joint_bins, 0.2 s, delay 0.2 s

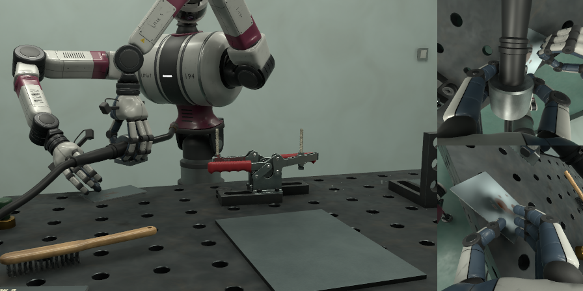R joints 105 33 53 100 -7 -18 -42, 540 14 26, 5 83 -56, 81 29 50, 13, tips 0 -16 144, 23 14 147, 0 15 147, -23 15 147. L joints 152 1 24 111 -29 -35 131, 505 108 113, 7 1 -100, -2 -100 -1, 47, tips 0 36 144, 23 -10 148, 0 -29 147, -23 -27 147. Torso joints 183. Camera 1428 969 354, -83 -53 -18, -54 84 -1

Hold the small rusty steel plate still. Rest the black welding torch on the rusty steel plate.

129 128 128 129 128 128 128 43 128 128 128 128 128 128 128 128 128 128 128 128 128 122 129 130 129 135 132 66 128 128 128 128 128 128 128 128 128 128 128 128 127
